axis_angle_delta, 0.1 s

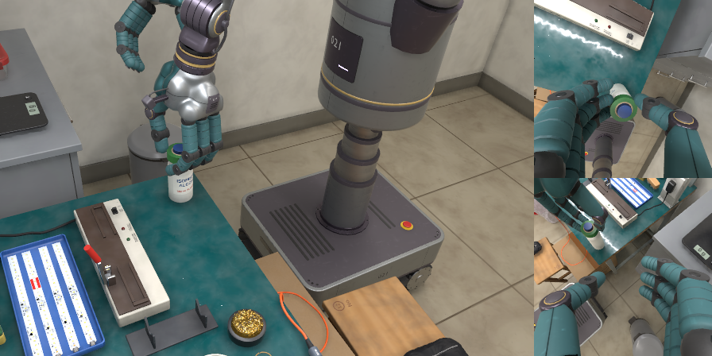R 687 -97 248, 36 44 -82, 77 -64 -1, 76, tips 0 -54 232, 37 51 234, 0 51 234, -37 51 234. L 737 149 149, 16 -9 -98, 34 -93 14, 45, tips 0 39 232, 37 -32 234, 0 -34 234, -37 -38 235. Camera 1103 1085 907, -43 -64 -63, -87 49 9

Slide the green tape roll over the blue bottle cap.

right position: 0.0 0.0 0.0; thumb: 0.0 -0.1 0.0; index: 0.0 -0.1 0.0; middle: 0.0 0.0 0.0; ring: 0.0 0.0 0.0
left position: 0.0 0.0 0.0; rotation: 0.15 -0.89 0.44 0.1; gripper: 4.7; thumb: 0.0 0.1 0.0; index: 0.0 -0.1 0.0; middle: 0.0 -0.1 0.0; ring: 0.0 -0.1 0.0
